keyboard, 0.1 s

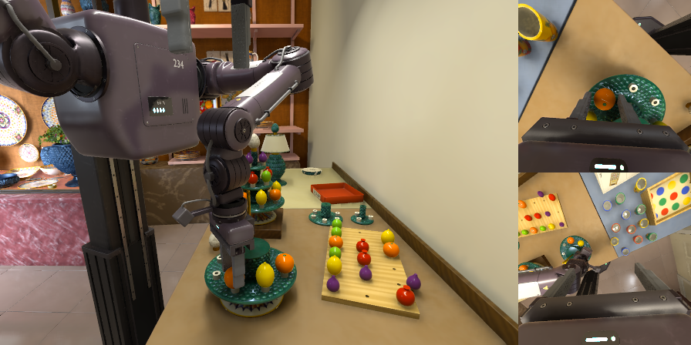R -47 -62 313, 0 100 0, -40 0 -92, 110. L -60 319 448, 0 100 0, -48 0 88, 49. Base. Camera 1290, -1 25 97, 100 2 0

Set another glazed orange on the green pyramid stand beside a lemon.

L> d5 r21 w1
